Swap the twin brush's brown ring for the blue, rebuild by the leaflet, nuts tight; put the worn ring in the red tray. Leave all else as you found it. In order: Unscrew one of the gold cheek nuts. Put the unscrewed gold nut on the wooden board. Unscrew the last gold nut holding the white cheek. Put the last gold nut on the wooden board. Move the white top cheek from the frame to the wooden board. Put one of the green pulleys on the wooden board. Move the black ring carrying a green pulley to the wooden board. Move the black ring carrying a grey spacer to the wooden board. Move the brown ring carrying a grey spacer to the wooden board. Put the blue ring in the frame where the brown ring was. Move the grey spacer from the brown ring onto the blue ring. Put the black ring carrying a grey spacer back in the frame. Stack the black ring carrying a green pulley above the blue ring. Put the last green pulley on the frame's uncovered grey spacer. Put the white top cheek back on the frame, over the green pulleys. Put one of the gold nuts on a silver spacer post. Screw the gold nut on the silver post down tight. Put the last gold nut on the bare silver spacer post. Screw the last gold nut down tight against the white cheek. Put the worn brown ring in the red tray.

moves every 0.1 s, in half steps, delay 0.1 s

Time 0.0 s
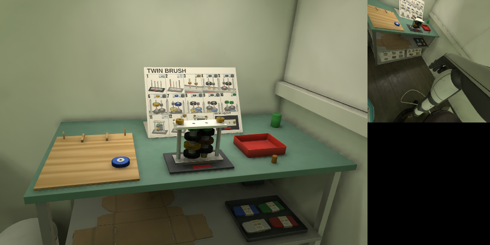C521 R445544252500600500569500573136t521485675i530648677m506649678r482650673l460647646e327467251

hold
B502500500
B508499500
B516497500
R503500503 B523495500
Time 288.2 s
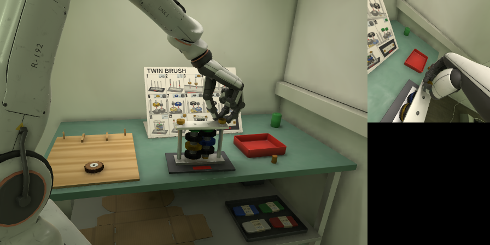C521 R535573460500600500597499525009t525554674i532575675m509594680r485561579l469559572e456474362

R500498494501446501500t497485503i501516503r500498505l500498504
R499498496501452501500i501514503m500501499r500497510l501497508
R502498496503454500500t498494501m500498500r500499506l500499505
R502496496503458500500i501503501r500500505l500500504
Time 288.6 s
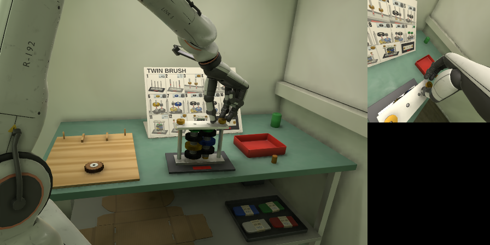C521 R535574460500600499578501562033t522540676i533591677m509598678r486558585l469557577e457473356

R502496496503460500500i501502500r500500503l501500502
R500496497501462501500r500500503l501500502
R501496499501460501500i500501500r500500503l501500502
R501496499503460503500r500499502l501500502
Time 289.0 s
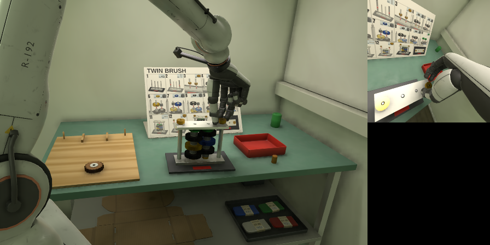C521 R535574460501600499555501583035t522538677i534594678m509596678r486558591l469556582e459473355

R501498499503460503500
R501498499503470500500r500499501l501499501
R500498497503486500500l500499501
hold
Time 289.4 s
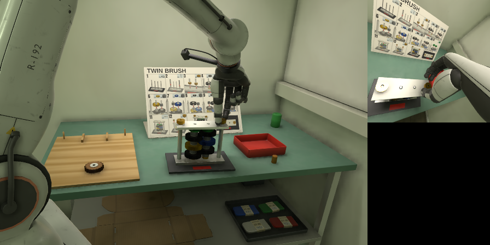C521 R536574460501600499531500595036t522538677i534595678m509596678r486557593l470556584e463474356

hold
Ri500499500m500498500
Rt500506500i500493500m500493500
R499500499t500512500i500488500m500488500
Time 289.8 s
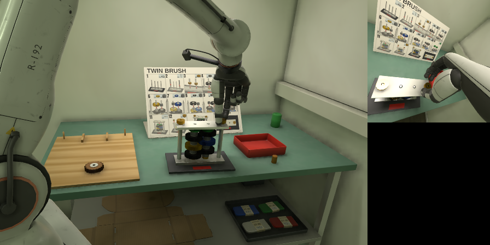C521 R536574460500600500529500596035t521538677i534594678m509594678r486557594l469555584e463474356

Rt500501500i500495500m500496500
Rt500506498i499500499m500500498r500500499l501500499
Rt501516494i499499497m499498496r500500496l501501496
Rt502528491i498492496m499491495
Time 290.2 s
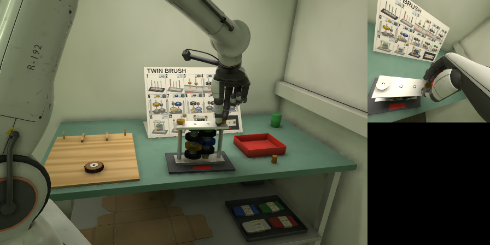C521 R536574460500600500529500596026t522540677i533588678m509588677r486557593l470555584e463474356

Rt503529491i499491497m499490496r500500496l501501496
Rt502528491i499492498m500491497r500500496l501501496
Rt502527491i500495499m500490497r500500496
Rm500489496r500501496l500501497
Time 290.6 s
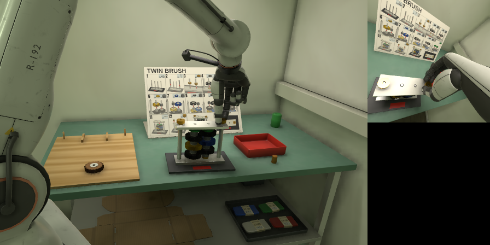C521 R535574459500600500529500596015t522545676i532578674m509585676r486557588l470557578e463474356

Rt502528491r500501496l500501497
Rr500501496l500501497
Rt502528490r500501496l500501497
Rl500501497
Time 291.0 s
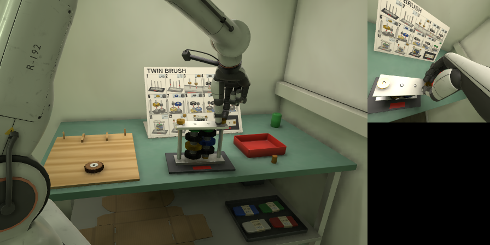C521 R535574459500600500529500596014t523545676i532576674m509585676r486558583l470558575e463474356

R500500500500500500500r499502498
hold
Rm499488496r499502499
Rt501526491m499488495r500502499
Rt500516495m499492497r500501499
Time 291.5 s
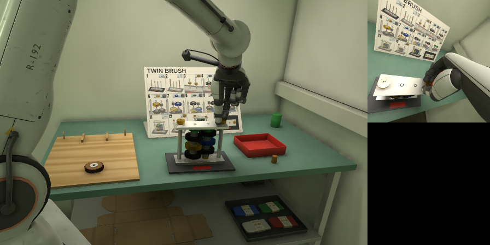C521 R535574459500600500529500596013t523546676i532577674m509586676r486560580l469559572e463474356

Rt497501500i500501500m500499500r500499500
Rt497497500m501501500
Rt497497500i500502500m501502500
Rt498497500i500503501m500503500
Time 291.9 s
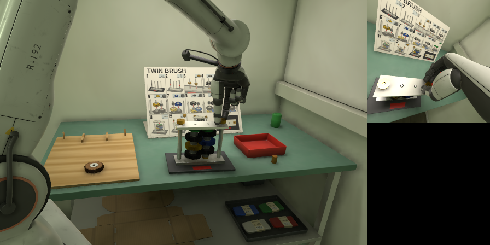C521 R535574459500600500529500596015t525545676i532577674m509586676r486559580l469559572e463474356

R500498497t498498500i500504501m500503500
Rt497492500i501511502m500508501r501499503l500498503
R500498497t496491500i501513502m500507501r501499506l500498504
Rt496491501i501513503m500506501r501499505l500498509
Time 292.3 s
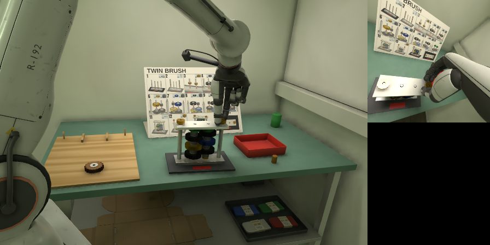C521 R535574459500600500529500596028t523540676i533585675m509592677r486559582l469558574e463474356

Rt497494501i501508502m500503501r500499509l500499507
Ri500505501r499499506l501500505
Rr499499506l501500502
Ri500501500m500501500r499500503l501500502
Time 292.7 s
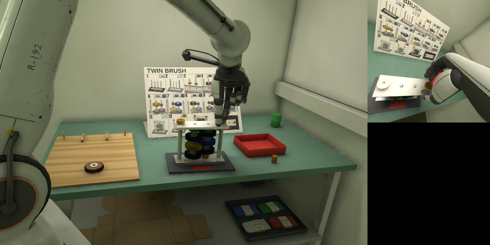C521 R535574459500600500529500596042t520533676i533596678m509596678r486557591l469556582e463474356

Rt500500501
Rl500499502
R502498496500502500500t501504500i500499500m500498500r500500501
R507496490501510499500t502508498i500498499m500496499r500500499l501499500
R512494489503514500500t502518496i499492499m499491498r500501496l501501497
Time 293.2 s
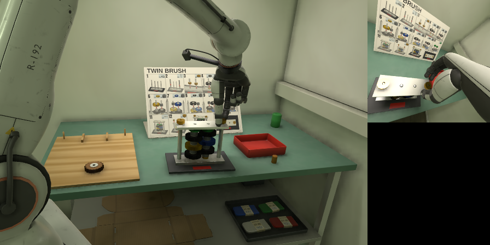C521 R536574459500600499530501595041t520534677i534596678m509597678r486557593l469556584e463474356

Rt503526493i499488497m499488496r500500496l501501496
Rt502522493i499489497m499489496r500500496l501501496
Rt499492502i501506502m501507502r500500503l500500502
Rt499488503i501510503m501511504r500500503l500499504
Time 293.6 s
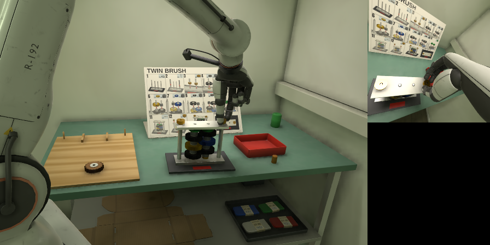C521 R537574457499600500536500593018t522547674i533586675m508586675r486557590l470556580e462474355

Rt499499501i500504502m501502502l500499503
R499500499t501518496i499492498m500490498r500501497l501500498
Rt503532490i498484496m499483494r500500496l501501496
Rt500498501i501499501m500500501r500500502l500500502
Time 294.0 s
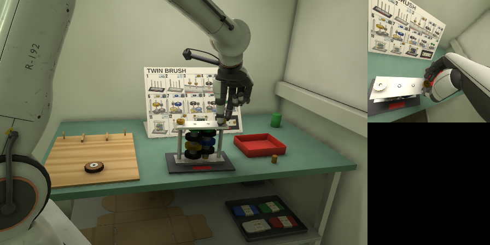C521 R537573458500600500536500593026t521543676i533591678m509590677r486557592l470556583e463474355

Rt500498501i501505502m500502502
Rt501510498i500499500m500497500r500500501l500500501
Rt502524493i498491497m499490496r500500496l501501496
Rt503530489i498487495m499488494l501501496
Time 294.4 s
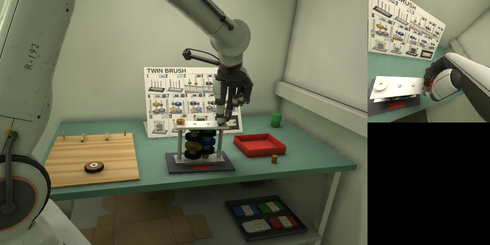C521 R537573458500600500536500593023t522544676i533589678m509587678r486557593l469556584e462474355

R500498500i499491497r500500496l501501496
Rt503529490i499490497m500487495r500500496l501501497
Rr500501496l501501497
Rr500501496l500501497
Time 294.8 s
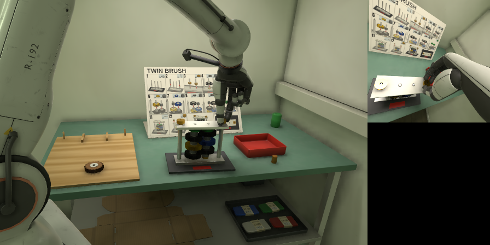C521 R537574457500600500536500593017t522547676i533585676m508585676r486557587l470557579e462474355

Rt502529490m499488495r500501496l500501497
hold
R500498500500502500500r499501497l500501497
R500498500500516500500
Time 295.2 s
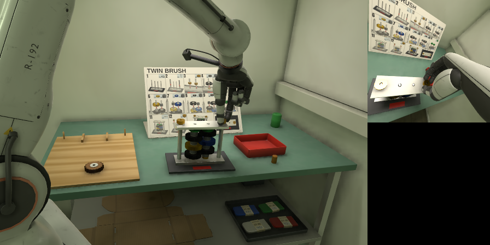C521 R537574457500600500536500593017t522547676i533585677m508584677r486558583l470558575e462474355

R500498500500532500500r499502498l500501498
R499498501501540499500
R500498500500540497500
R500498500499538499500t506528490r500502499
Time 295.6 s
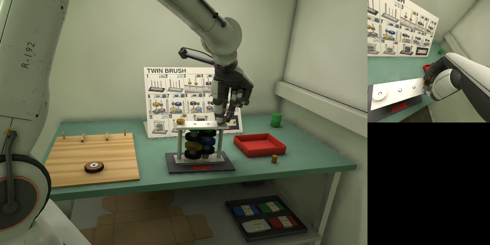C521 R537574458499600501553500585016t519547676i533584677m508585677r486560580l469560573e460473354

R501498501499540499500
R501498501499542499500
R500498500500534497500t510528490m500487494
R500498500500518497500
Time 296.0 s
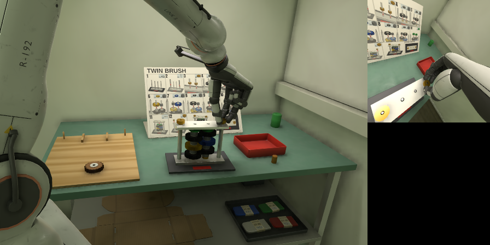C521 R537574458499600500576500566015t516548675i534584677m508585677r486561580l469560572e457472355

hold
R501498501500502500500t513528490i497490496
hold
hold
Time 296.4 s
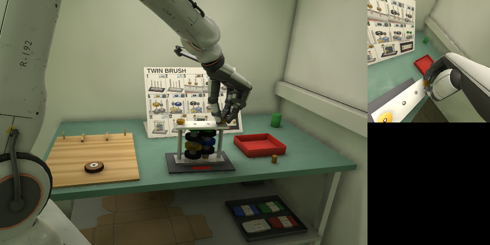C521 R537574458500600500580500559015t515548675i533584676m508585677r486561580l469560572e456472355

R499498501500524500500t515528490
R499498501500546500500
R500498503500556500500
R497496506499558499500t516527491i498487496
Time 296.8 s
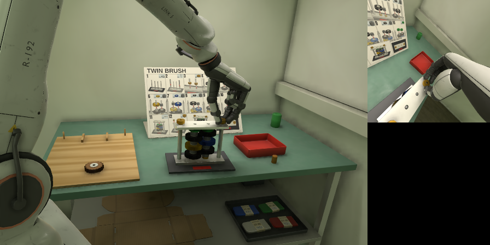C521 R537574457500600500591500541014t515549675i533586677m508583676r486561580l469560572e456473357

R496496507500544497500m500492497
Rt516527491i497484495m500496499
hold
Rt517525491i496482494
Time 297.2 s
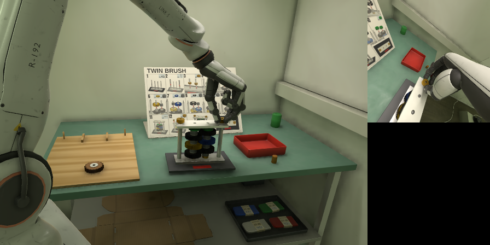C521 R537573457501600501598499518011t516551675i534588678m508577674r486561580l469560572e456474361

Rt515523492i497483494m500498499
R500498506500502500500t507510497i499492498m500499500
R500498506500504500500t499500500i501500500m500501500
Rt500499500i500501500
R498498504500502500500t501499500i500502500m500502500
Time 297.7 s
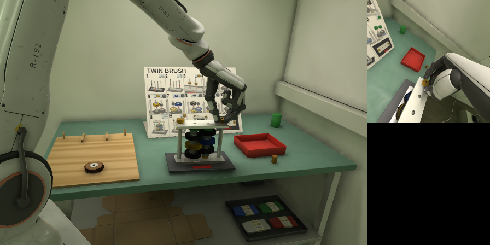C521 R537573457501600500599499516013t514549675i534589678m508578674r486561580l469560572e456474362

R498498504500482500500t502499500i499503500m500503500
R498498504501452501500t502498500i500504500m500504500
R497498503501436501500t504491500i500507500m501514502r500497504l501497504
R497496500503444500500t507490500i500504500m502514502r500498505l500498504
